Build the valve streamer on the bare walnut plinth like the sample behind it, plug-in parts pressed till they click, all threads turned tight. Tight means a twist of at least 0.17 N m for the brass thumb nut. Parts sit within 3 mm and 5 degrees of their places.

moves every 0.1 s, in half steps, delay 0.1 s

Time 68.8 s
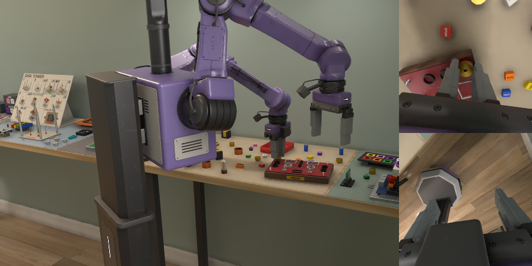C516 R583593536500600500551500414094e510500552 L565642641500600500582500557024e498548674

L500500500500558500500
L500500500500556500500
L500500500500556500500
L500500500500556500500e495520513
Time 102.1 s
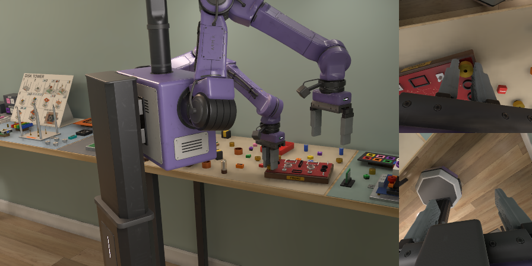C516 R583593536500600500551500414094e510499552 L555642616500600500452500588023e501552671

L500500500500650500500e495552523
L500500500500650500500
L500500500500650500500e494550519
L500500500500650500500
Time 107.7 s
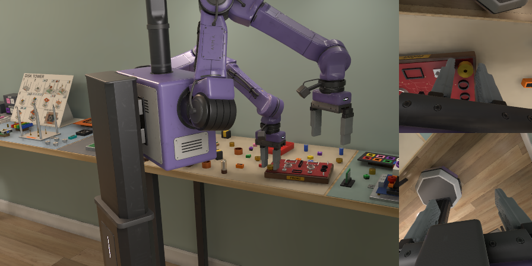C516 R583593536500600500551500414094e510499552 L555642616500600500411500545035e502546667

hold
hold
hold
hold
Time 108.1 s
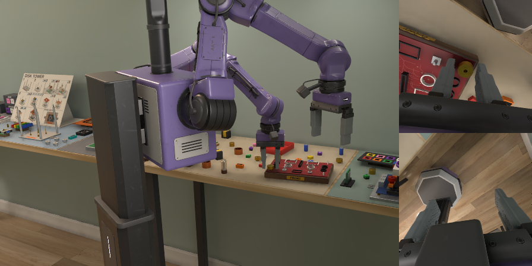C516 R583593536500600500551500414094e510499552 L555642616500600500402500519035e502544665

hold
L500500500500542500465
L500500500500586500500e497530524
L500500500500624500500
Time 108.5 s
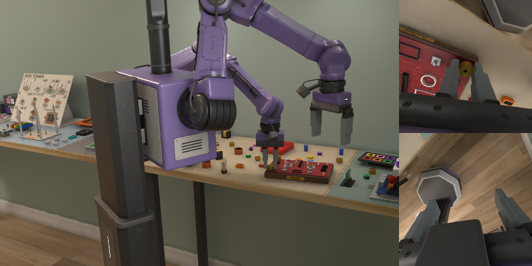C516 R583593536500600500551500414094e510499552 L555642616500600500405500533022e502545666

L500500500500642500500e494552536
L500500500500648502500
L500500500500650502500e495556530
L500500500500650502500
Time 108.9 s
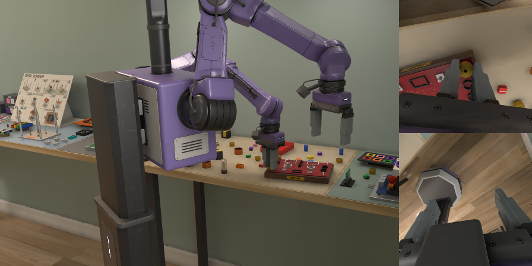C516 R583593536500600500551500414094e510500552 L554642616500600500453500588022e501552671

L500500500500650500500e495552523
L500500500500650500500
L500500500500650500500e494546517
L500500500500650500500e495544513
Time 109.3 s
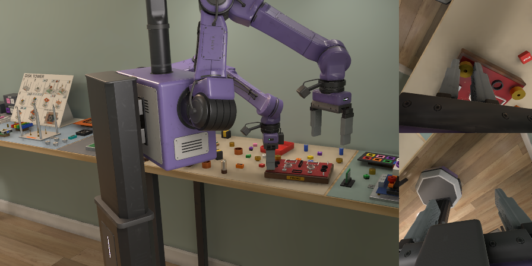C516 R583593536500600500551500414094e510499552 L554642616500600500528500596022e501559674

L500500500500650500500e493546515
L500500500500650500500e495548511
L500500500500650500500
L500500500500652500500e492542510
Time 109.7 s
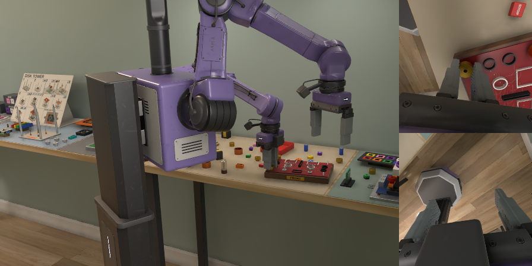C516 R583593536500600500551500414094e510500552 L555642616500600500587500549022e500566676

L500498500500652500500e492542508
L500498500500652500500
L500498500500650500500e493542505
L500498500500650500500
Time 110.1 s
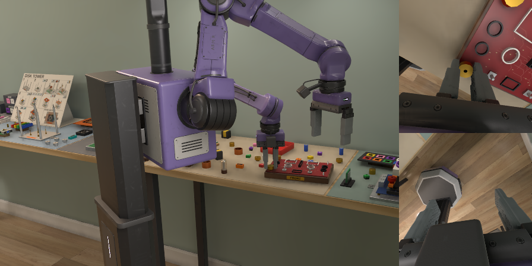C516 R583593536500600500551500414094e510499552 L555642616500600500596500473022e499572677

L500498498500650500500e494542501
L500498500500650500500
L498498500500650500500e494538499
L498498500500650500500
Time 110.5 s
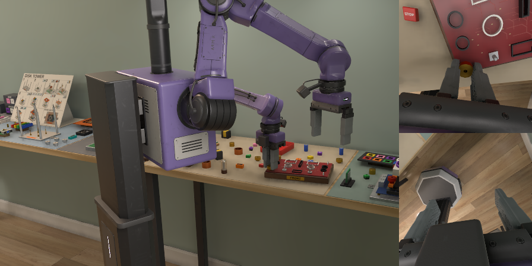C516 R583593536500600500551500414094e510499552 L555642616500600500550500413022e498578677

L498498500500650500500e495536497
L498498500500650500500
L498498500500650500500e493536496
L498498500500652500500
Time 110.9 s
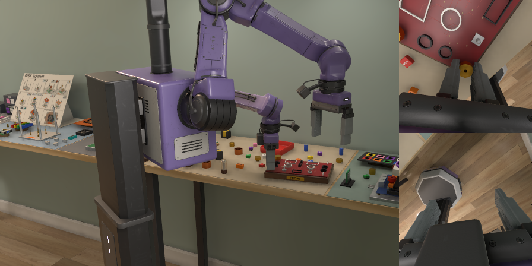C516 R583593536500600500551500414094e510499552 L555642616500600500474500403022e497583677

L498498498500644500500e493534494
L500498498500608500500
hold
L500498500500528500500
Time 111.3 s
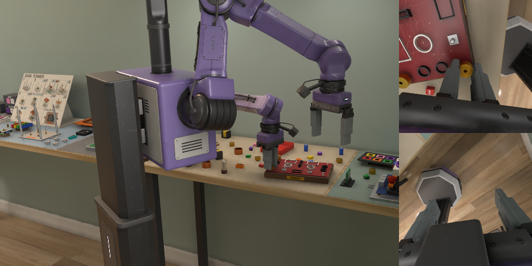C516 R583593536500600500551500414094e510499552 L555642616500600500422500437022e496587676

hold
hold
hold
L500498500500458500513
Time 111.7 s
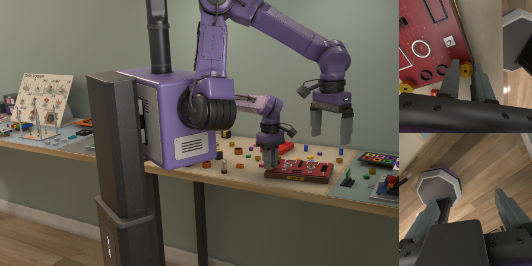C516 R583593536500600500551500414094e510499552 L555642616500600500420500440022e496587676

L500498500500414500500e503482505
L500498500500374500500
L498500500500358500500e505472505
L500500500500352500500
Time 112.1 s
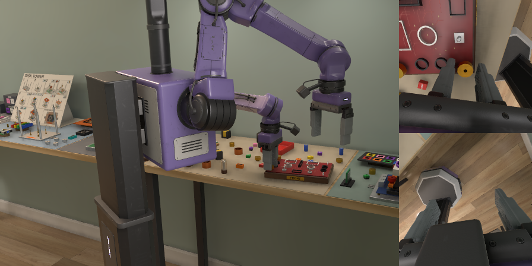C516 R583593536500600500551500414094e510499552 L555642616500600500459500409035e497583676

L498500500500350500500e505470503
L500500500500350500500
L500498500500350500500e506468501
L500500500500350500500
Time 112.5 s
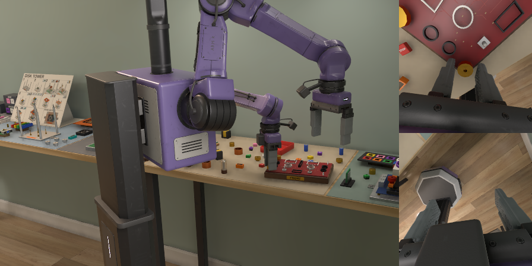C516 R583593536500600500551500414094e510500552 L555642616500600500534500406035e498578677

L500498500500350500500e506464499
L500498500500350500500
L500500500500350500500e504468499
L500500500500350500500
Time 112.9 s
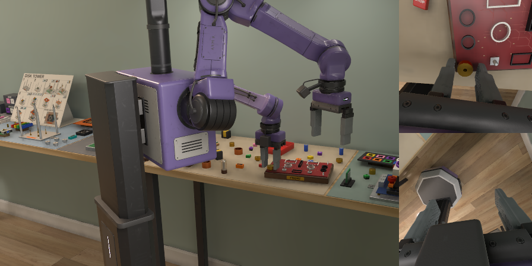C516 R583593536500600500551500414094e510499552 L555642616500600500590500457035e499572677

L500500500500350500500e505464497
L500498500500350500500
L500498502500350500500e503462497
L500498500500350500500
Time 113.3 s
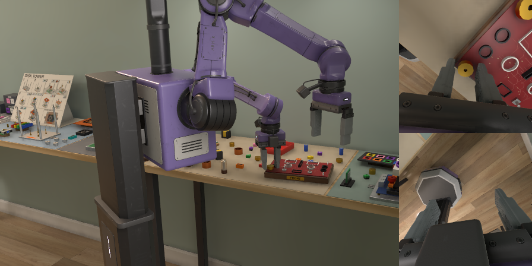C516 R583593536500600500551500414094e510500552 L555642616500600500594500533035e500567676

L500500500500350500500e506462489
L498500500500350500500
L500500502500350500500e505460489
L500498500498350500500
